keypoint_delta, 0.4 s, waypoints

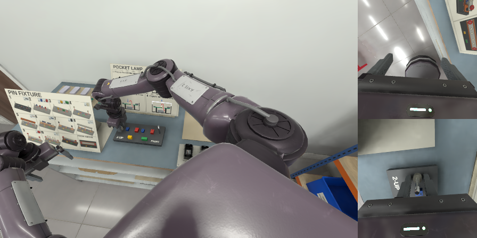R -326 639 439, -12 99 1, 14 0 99, 28. L -512 574 192, 0 100 0, 65 0 76, 110. Base. Head -49 52. Camera 680, 0 79 62, 100 0 0

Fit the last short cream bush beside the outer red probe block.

R504448500499501492501500507 L500500500500500500500500500 B500500500
